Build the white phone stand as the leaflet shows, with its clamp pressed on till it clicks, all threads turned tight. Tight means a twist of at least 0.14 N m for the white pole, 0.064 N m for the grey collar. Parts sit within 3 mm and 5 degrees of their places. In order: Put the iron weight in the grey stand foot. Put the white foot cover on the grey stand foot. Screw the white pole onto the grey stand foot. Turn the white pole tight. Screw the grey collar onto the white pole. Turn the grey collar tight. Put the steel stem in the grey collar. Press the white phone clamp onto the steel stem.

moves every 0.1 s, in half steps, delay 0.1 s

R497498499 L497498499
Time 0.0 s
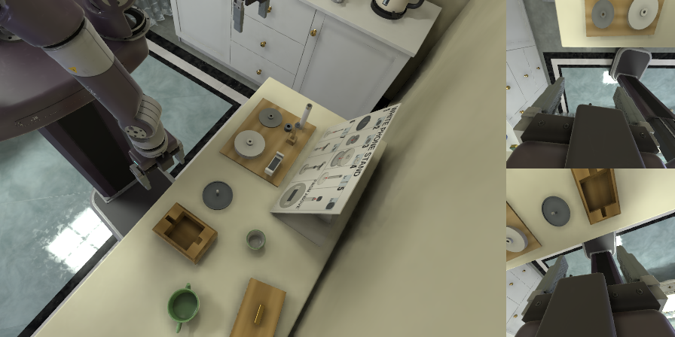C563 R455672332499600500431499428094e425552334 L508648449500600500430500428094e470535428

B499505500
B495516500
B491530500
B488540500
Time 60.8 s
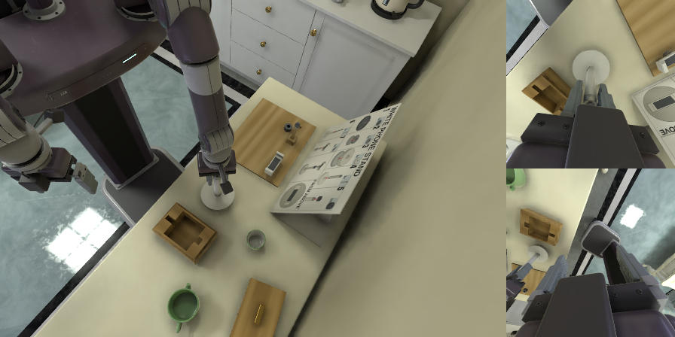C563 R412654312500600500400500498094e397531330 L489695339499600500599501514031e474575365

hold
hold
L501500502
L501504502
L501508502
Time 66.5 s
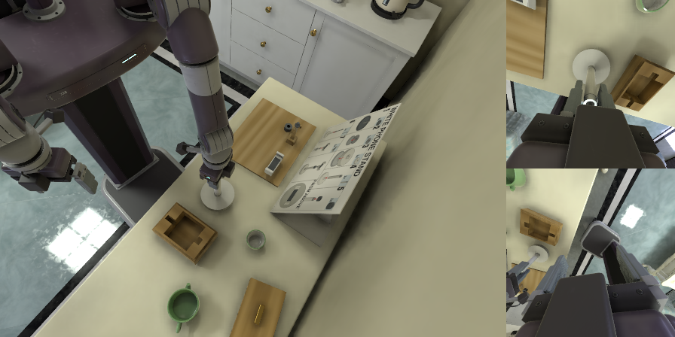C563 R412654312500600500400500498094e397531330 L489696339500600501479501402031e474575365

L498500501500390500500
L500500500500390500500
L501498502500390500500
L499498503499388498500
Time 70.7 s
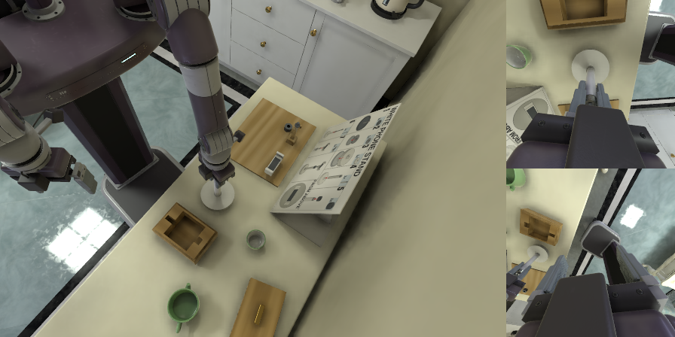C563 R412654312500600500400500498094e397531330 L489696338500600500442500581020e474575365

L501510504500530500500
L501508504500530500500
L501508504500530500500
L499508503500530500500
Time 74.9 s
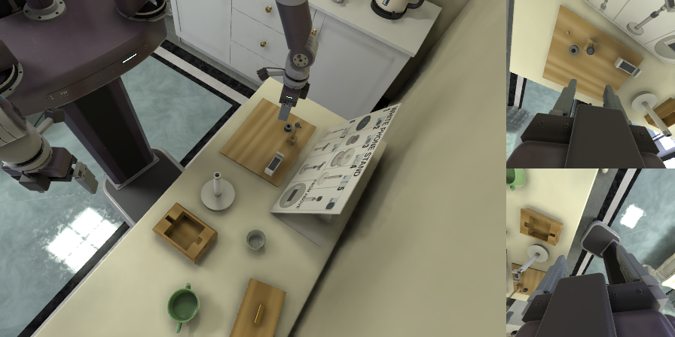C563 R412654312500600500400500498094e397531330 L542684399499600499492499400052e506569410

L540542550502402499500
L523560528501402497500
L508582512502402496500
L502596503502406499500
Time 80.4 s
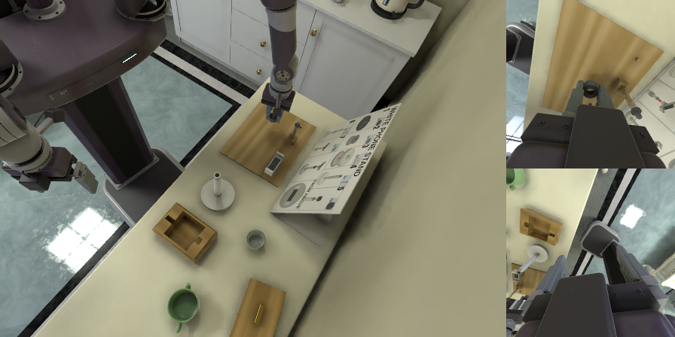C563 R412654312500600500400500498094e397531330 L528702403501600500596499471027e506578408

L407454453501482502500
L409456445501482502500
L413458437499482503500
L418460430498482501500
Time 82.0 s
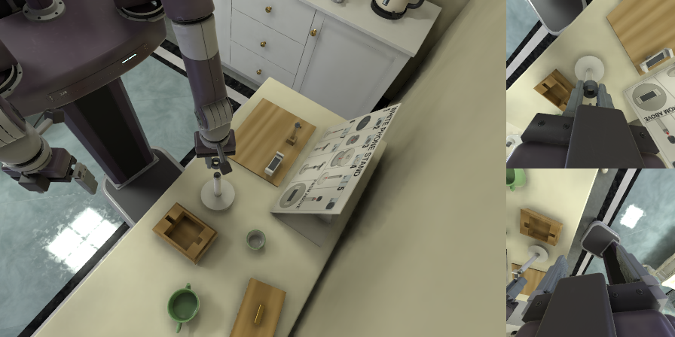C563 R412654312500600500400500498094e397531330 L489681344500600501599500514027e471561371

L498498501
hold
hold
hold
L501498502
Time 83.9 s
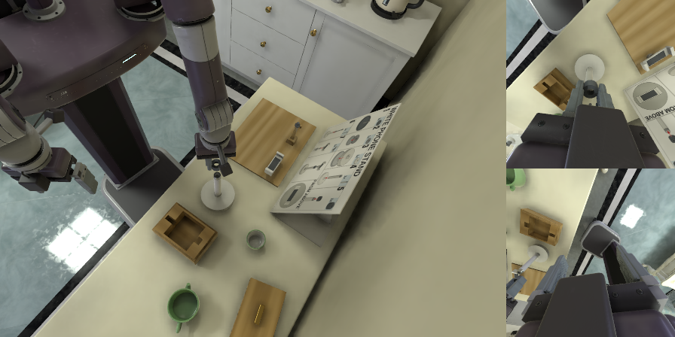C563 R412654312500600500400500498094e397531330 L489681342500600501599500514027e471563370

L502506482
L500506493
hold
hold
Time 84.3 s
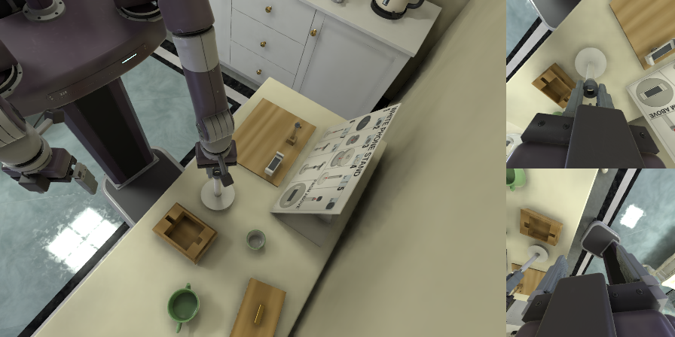C563 R412654312500600500400500498094e397531330 L490683338500600501599500514027e471565368

hold
hold
L499500503
L499502503
L499506503
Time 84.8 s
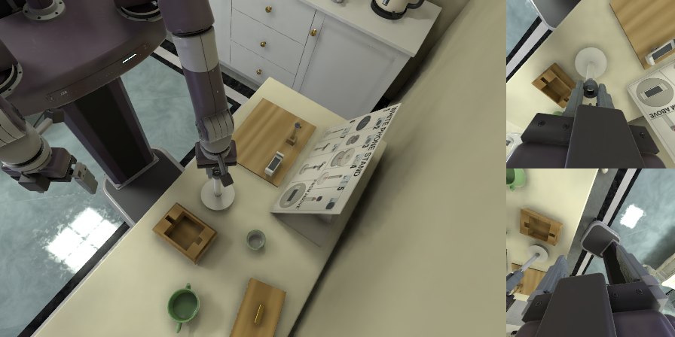C563 R412654312500600500400500498094e397531330 L490683338500600500599500514027e472565368

L498506501
L498506501
L499506503
hold
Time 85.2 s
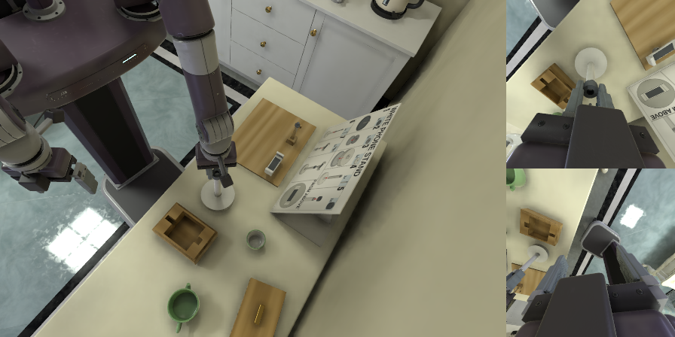C563 R412654312500600500400500498094e397531330 L490685338500600501599500514027e472566368

hold
hold
hold
L498502501
L498506501498524501500
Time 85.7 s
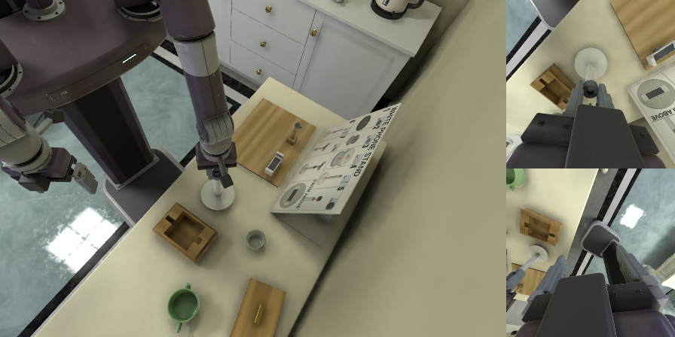C563 R412654312500600500400500498094e397531330 L490685338500600500599500512027e472566368

L498506501498568501500
L499508503500602500500
L498506501500614500500
L498506501501616502500
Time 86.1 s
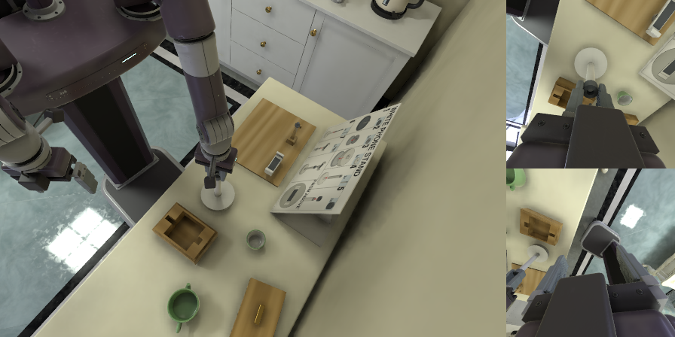C563 R412654312500600500400500498094e397531329 L490686338500600500583500445027e472567368

L499506503500616500500
L499506503500616500500
L499506503500618500500
L498506501500618500500
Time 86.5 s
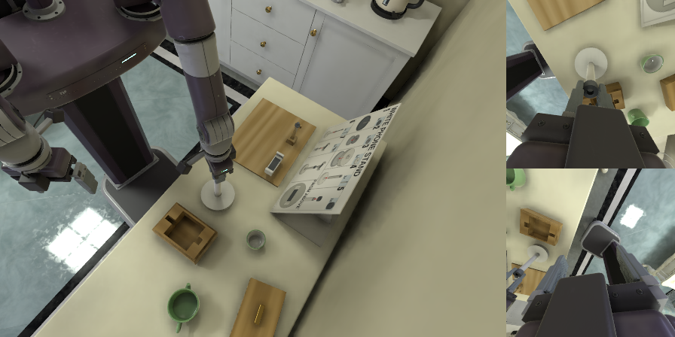C563 R412654312500600500400500498094e397531329 L490686338500600500524500403027e472567368

L499506503500616500500
L499506503500616500500
L499504503500616500500
L498504501500616500500
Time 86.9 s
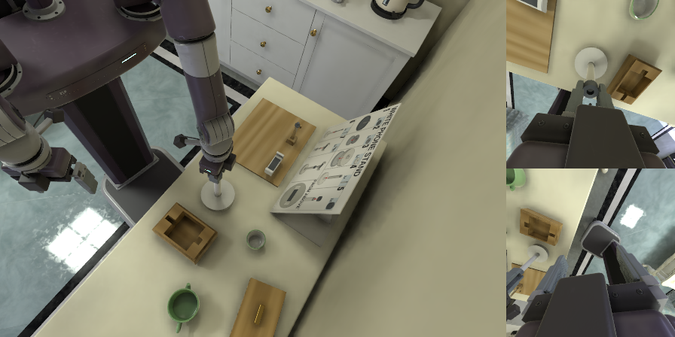C563 R412654312500600500400500498094e397531330 L490686338500600500436500423027e472567368

L498506501500616500500
L499506503500616500500
L499506503500618500500
L499506503500618500500
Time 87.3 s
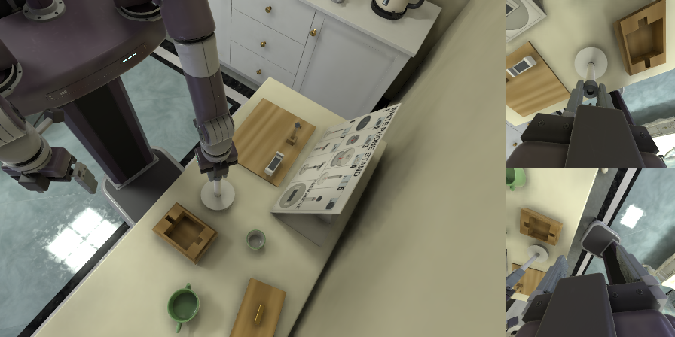C563 R412654312500600500400500498094e397531330 L490686338500600500400500497027e472567368

L499506503500616500500
L499506503500616500500
L499506503500616500500
L499506503500616500500
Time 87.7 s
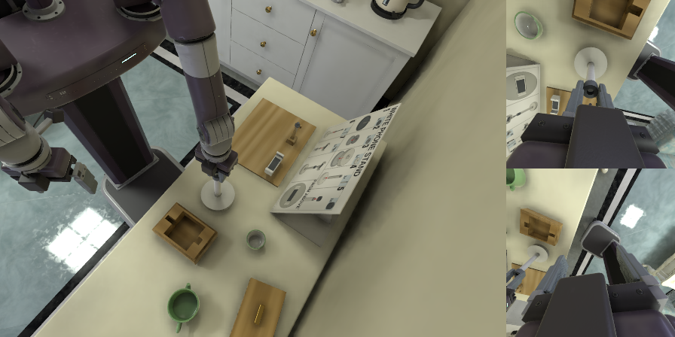C563 R412654312500600500400500498094e397531330 L490686338500600500423500564027e472567368

L499506503500616500500
L499506503500616500500
L499506503500618500500
L499506503498618501500
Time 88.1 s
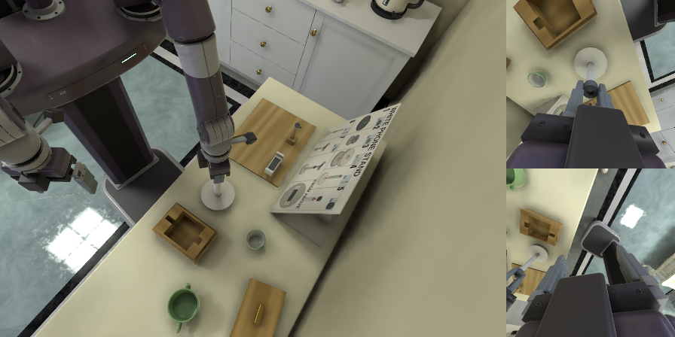C563 R412654312500600500400500498094e397531330 L490686338500600500507500600027e472567367

L499506503498616501500
L499506503500590500511
L498504501500548500500
L498504501
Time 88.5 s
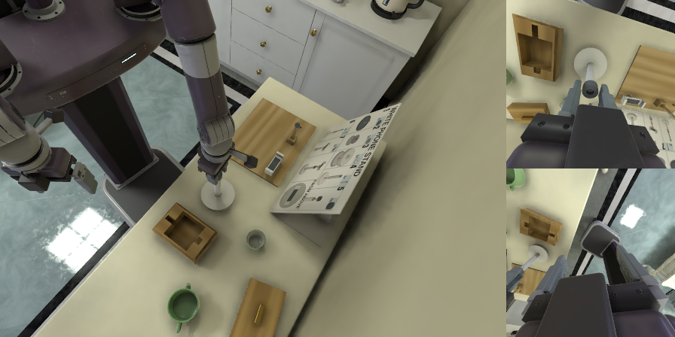C563 R412654312500600500400500498094e397531330 L490687338499600501556500583038e472568367

L499496503
L498490504500474500500
L498488504500430500500
L497492502500398500500
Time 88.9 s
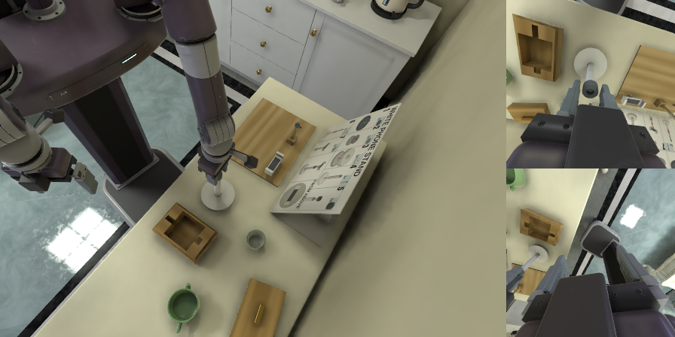C563 R412654312500600500400500498094e397531330 L490685338499600500527500596038e472567368

L499498503500386500500
L501500502502384499500
L501500502502384499500
L498498501500384500500
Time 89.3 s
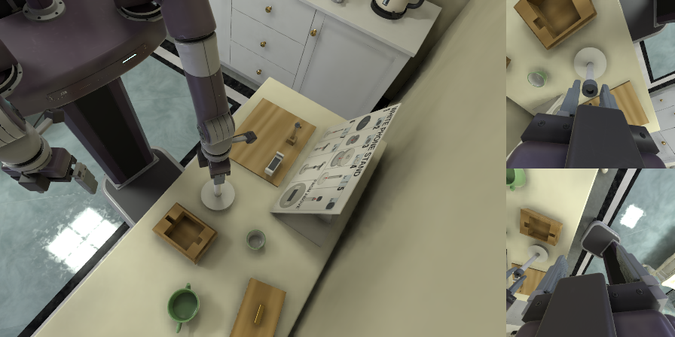C563 R412654312500600500400500498094e397531330 L490685338500600501455499589038e472567368

L498498501500384500500
L498500501500386500500
L498500501500386500500
L499500503500384500500
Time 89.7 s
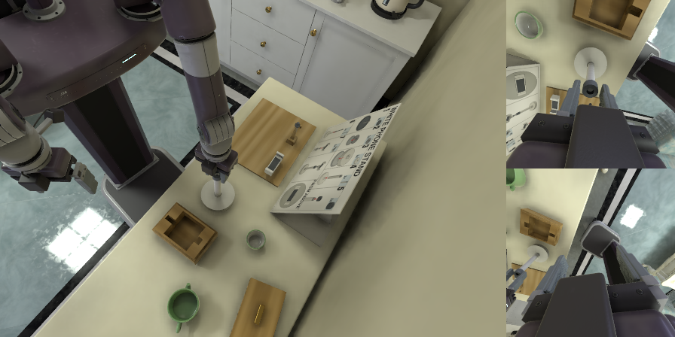C563 R412654312500600500400500498094e397531330 L490686338500600500404500527038e472567368

L499498503500384500500
L499500503500384500500
L498500501500386500500
L498500501500386500500
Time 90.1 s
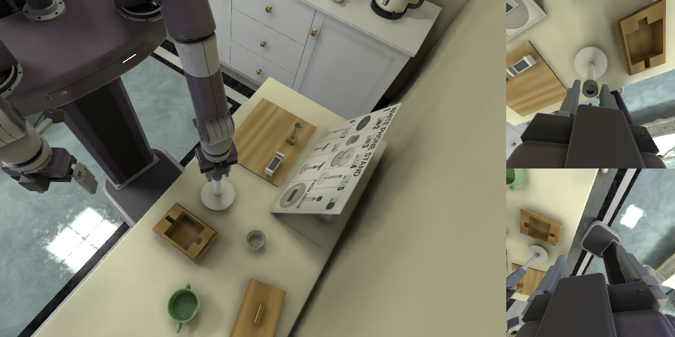C563 R412654312500600500400500498094e397531330 L490686338500600500422500438038e472567368

L499498503500384500500
L499500503500384500500
L499500503500386500500
L498500501500386500500
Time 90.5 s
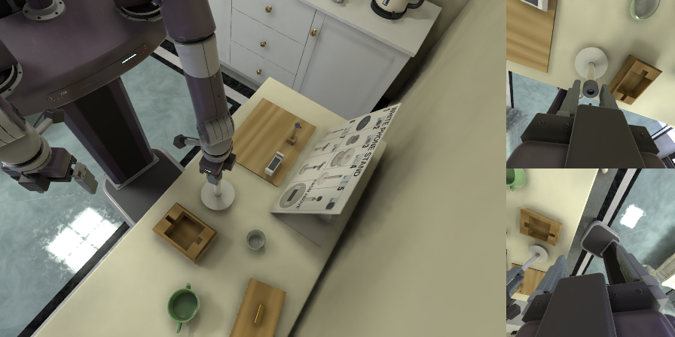C563 R412654312500600500400500498094e397531330 L490686338500600500494500400038e472567368

L498498501500384500500
L498498501500384500500
L499500503500384500500
L499500503500386500500
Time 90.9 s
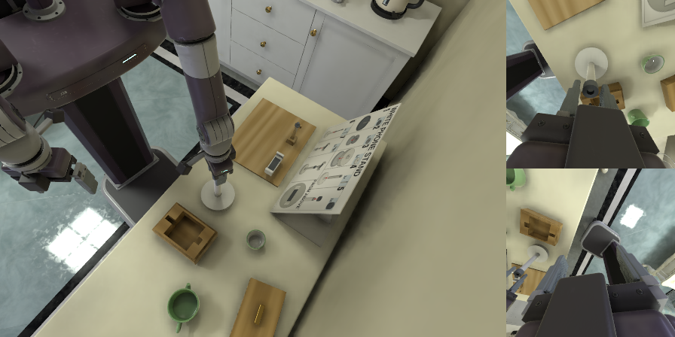C563 R412654312500600500400500498094e397531330 L490686338500600501563501422038e472567367

L499500503500386500500
L499500503500384500500
L499500503500384500500
L498498501500410500500
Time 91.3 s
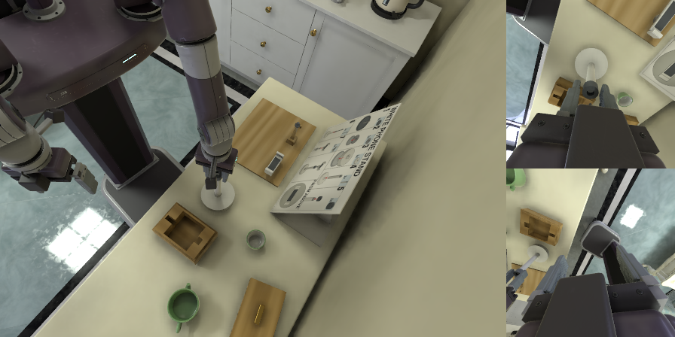C563 R412654312500600500400500498094e397531330 L490686338499600500600501494038e472567367

L498498501500454500500
hold
hold
L499498503499502498462
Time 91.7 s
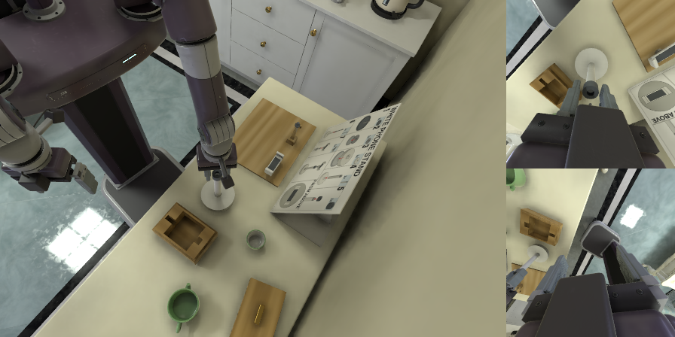C563 R412654312500600500400500498094e397531330 L490686338499600500599501515038e472567367

hold
hold
L498500501
L498504501
L498506501
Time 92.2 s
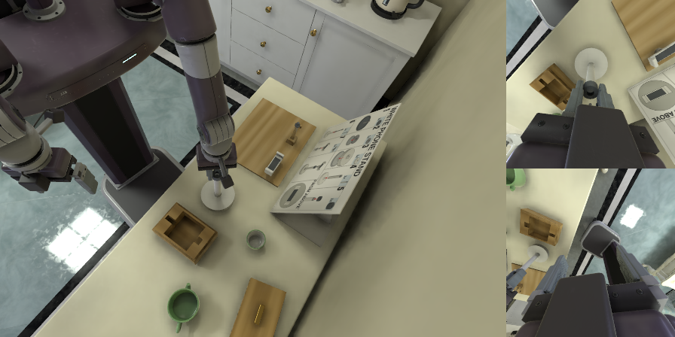C563 R412654312500600500400500498094e397531330 L490686338500600500599500514028e472567367

L499508503500500500500
hold
L499506503500508500500
L498506501500546500500
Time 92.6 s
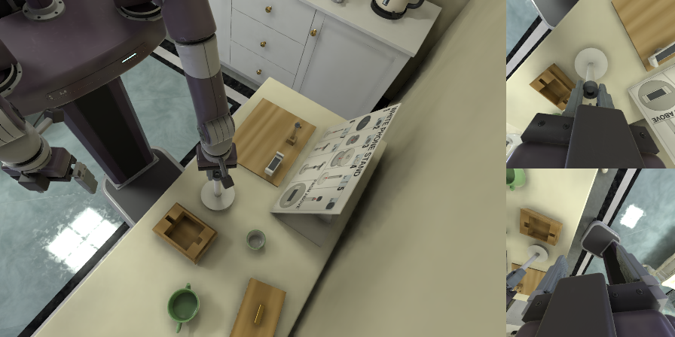C563 R412654312500600500400500498094e397531329 L490686338499600500599501512028e473567367

L499506503500588500500
L499506503500612500500
L498506501500616500500
L498506501500616500500
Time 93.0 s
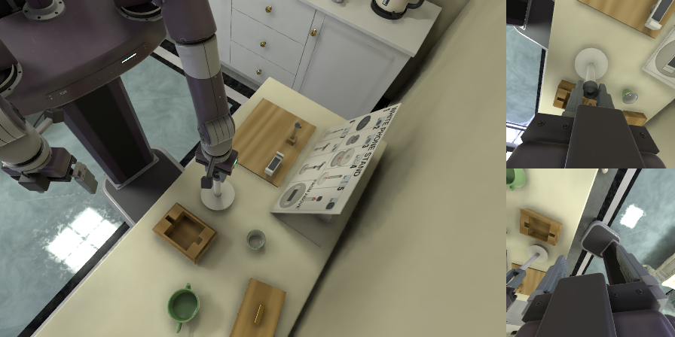C563 R412654312500600500400500498094e397531330 L490686338499600501583501444028e472568367

L499506503498616501500
L499504503498618501500
L498504501500618500500
L497506502499616498500
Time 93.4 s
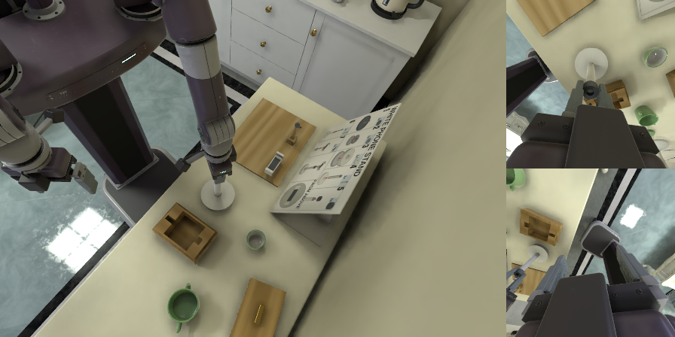C563 R412654312500600500400500498094e397531330 L490686338500600501514501401028e472568367

L498506504498616501500
L498506504498616501500
L497504502498616501500
L497506502500618500500
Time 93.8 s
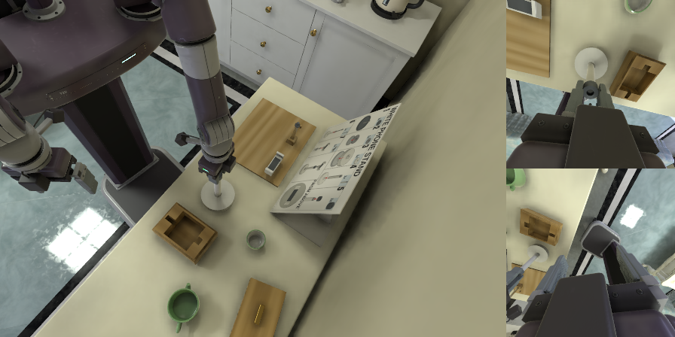C563 R412654312500600500400500498094e397531330 L490686338500600500429500430028e472568367

L498506504500618500500
L498506504498616501500
L498506504501616502500
L498506504500616500500
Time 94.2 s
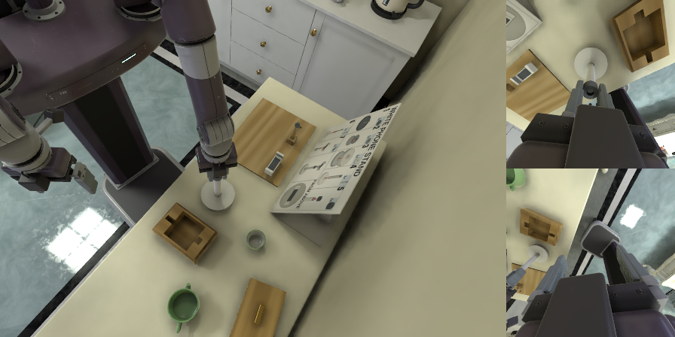C563 R412654312500600500400500498094e397531330 L490687338500600500400500507028e472568367

L498506504500616500500
L499506503500616500500
L499506503500618500500
L499506503500618500500
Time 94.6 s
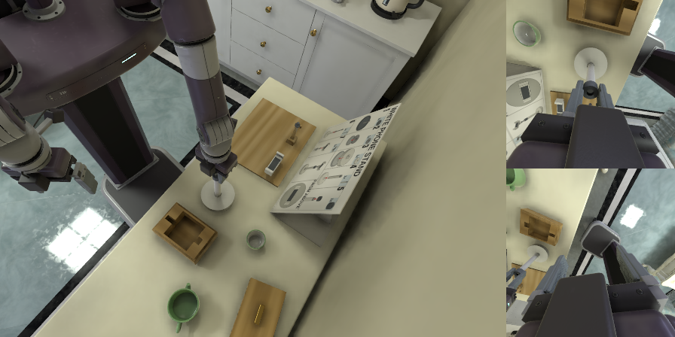C563 R412654312500600500400500498094e397531330 L490687338500600500430500572028e472568367

L499506503500616500500
L499506503500616500500
L499506503500616500500
L499506503500616500500
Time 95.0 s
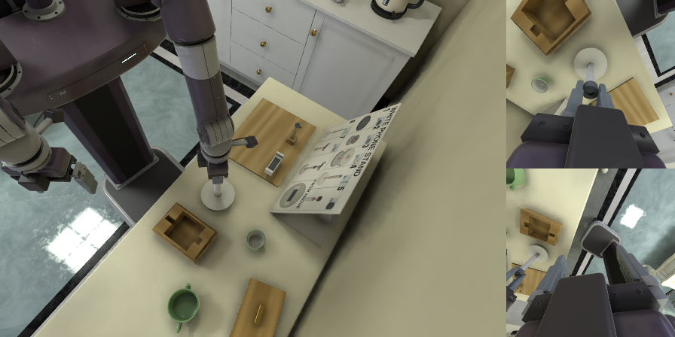C563 R412654312500600500400500498094e397531330 L490687338500600500507500600028e472568367

L499506503500610500511
L499506503500570500500
L499506503500528500500
L499496503
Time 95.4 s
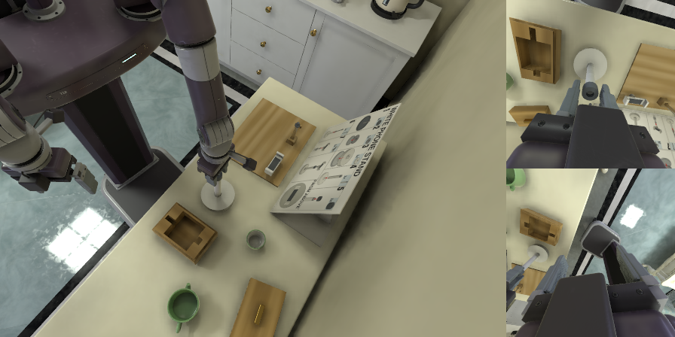C563 R412654312500600500400500498094e397531330 L490688338500600501556500583039e472569367

L499490503500492500500
L499490503500452500500
L498494501500412500500
L498498501500390500500
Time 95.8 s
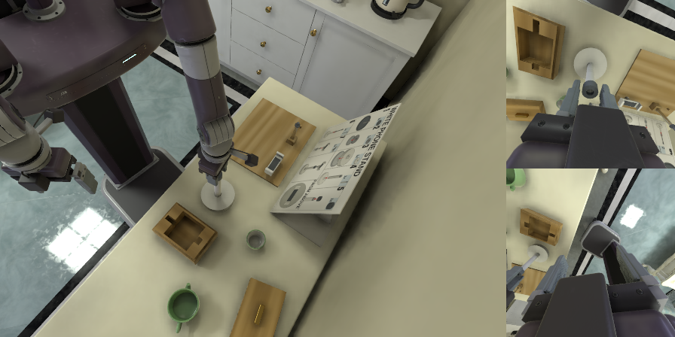C563 R412654312500600500400500498094e397531330 L490686338500600500526500596039e472567367

L498498501500384500500
L499498503500384500500
L499498503500386500500
L499500503500386500500
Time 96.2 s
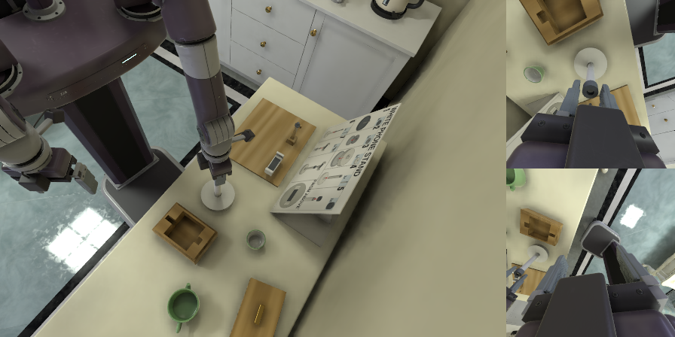C563 R412654312500600500400500498094e397531330 L490686338500600500446500584039e472567368

L499500503500384500500
L499500503500384500500
L498498501500384500500
L498498501500384500500
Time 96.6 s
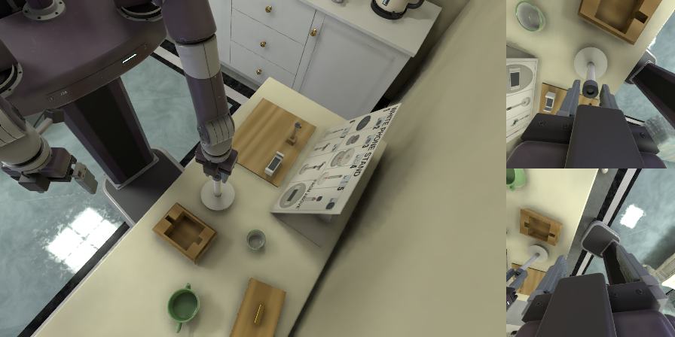C563 R412654312500600500400500498094e397531330 L490686338500600500400500506039e472567368

L498498501500386500500
L499500503501386502500
L499500503501384502500
L499498503500384500500
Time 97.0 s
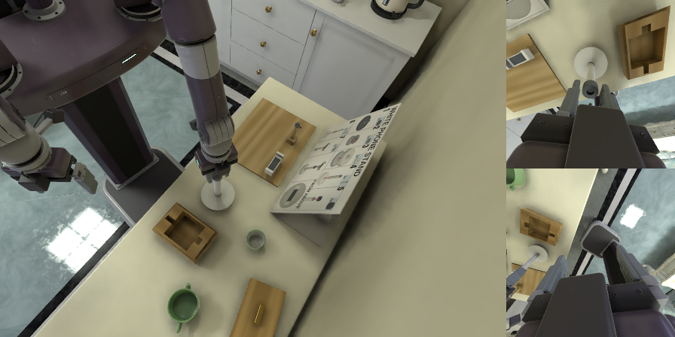C563 R412654312500600500400500498094e397531330 L490687338499600500429500430039e472568367

L498498501500386500500
L498498501500386500500
L499498503500384500500
L499500503500384500500
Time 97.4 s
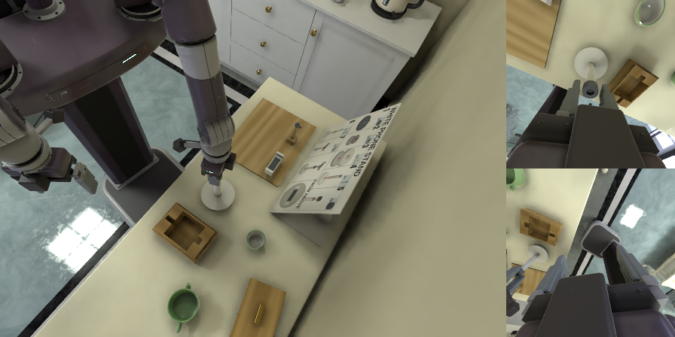C563 R412654312500600500400500498094e397531330 L490686338500600500494500400039e472567367

L499500503500384500500
L498498501500386500500
L498498501500386500500
L498498501500384500500
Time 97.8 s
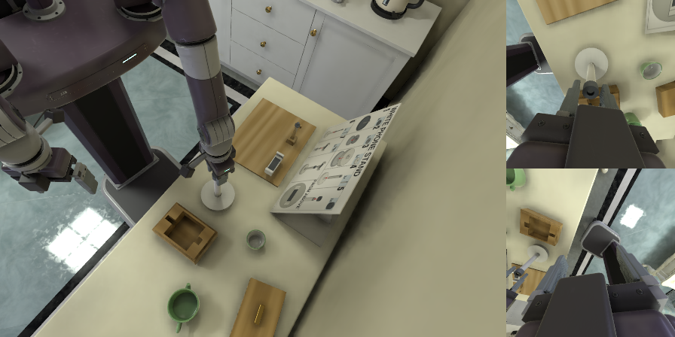C563 R412654312500600500400500498094e397531330 L490687338499600500570501429039e472567367

L499498503500384500500
L499498503502386499500
L499500503502394499500
L498500501500432500500
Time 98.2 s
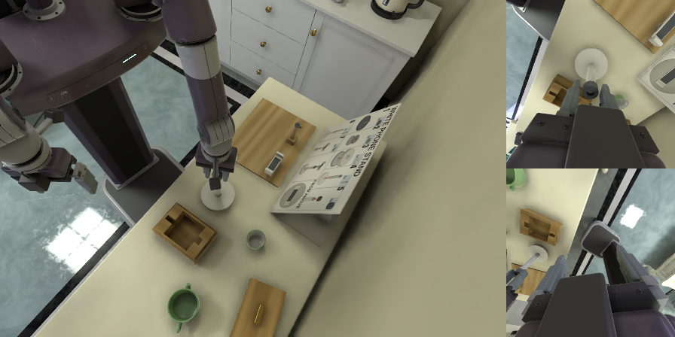C563 R412654312500600500400500498094e397531330 L490687338499600501600501509039e472568367

L498498501500472500500
hold
hold
L501498502499502498461
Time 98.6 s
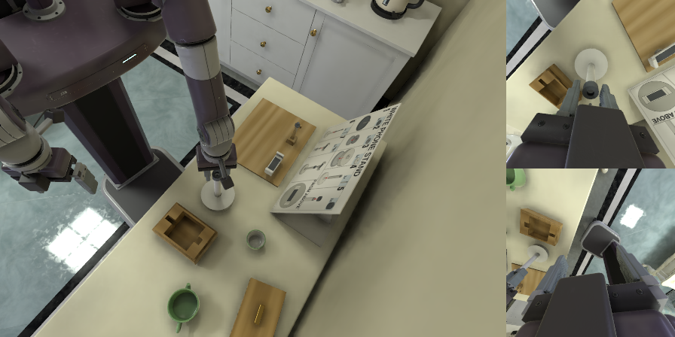C563 R412654312500600500400500498094e397531330 L490687338499600501599501515039e472568367

hold
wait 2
L498502501
L498506501
L499508503
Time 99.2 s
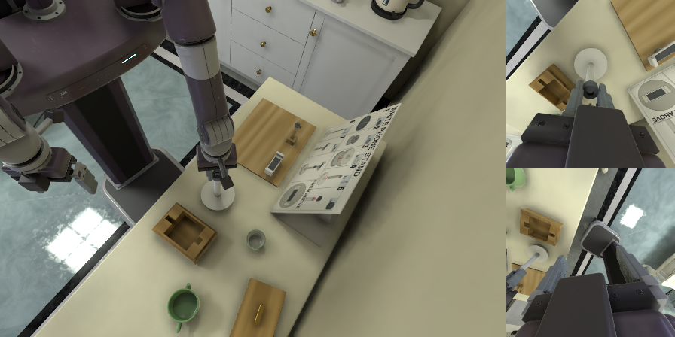C563 R412654312500600500400500498094e397531330 L490687338500600500599500514028e472568367

hold
L499506503500508500500
L499506503500546500500
L499506503498588501500
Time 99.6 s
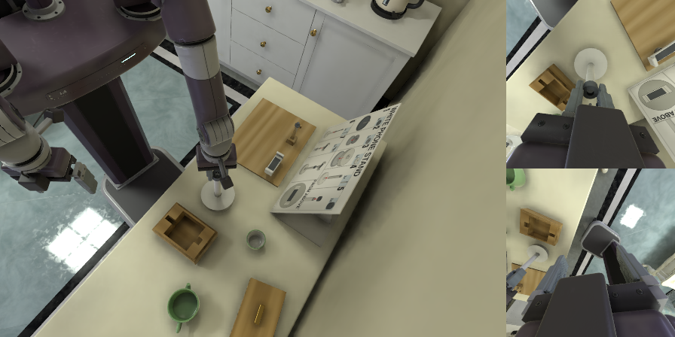C563 R412654312500600500400500498094e397531329 L490687338500600500600500501028e472568367

L499506503498610501500
L498506501500616500500
L498506501500618500500
L498506504500618500500
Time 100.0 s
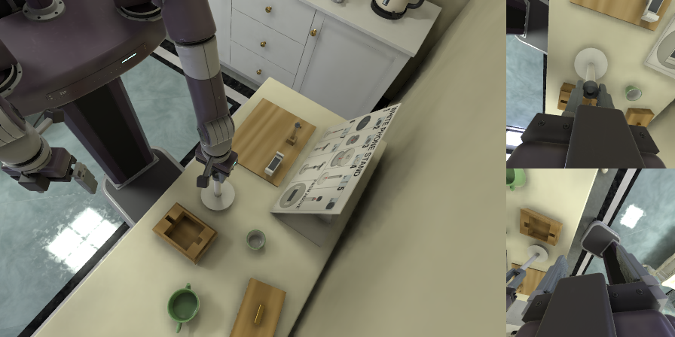C563 R412654312500600500400500498094e397531330 L490687338500600500577500436028e472568367

L498506504498616501500
L498504504500616500500
L498506504500616500500
L498506504500616500500
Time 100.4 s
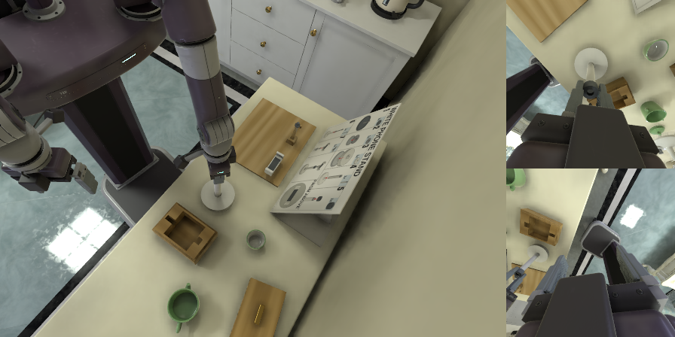C563 R412654312500600500400500498094e397531330 L490687338500600500504500400028e472568367

L498506504500616500500
L498506504500618500500
L498506504501618502500
L498506504500616500500
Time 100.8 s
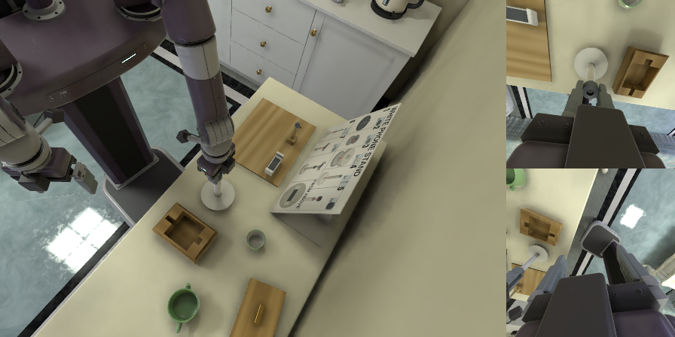C563 R412654312500600500400500498094e397531330 L490687338500600500421500438028e472568367

L498506504500616500500
L498506504500616500500
L498506504500618500500
L498506504500618500500
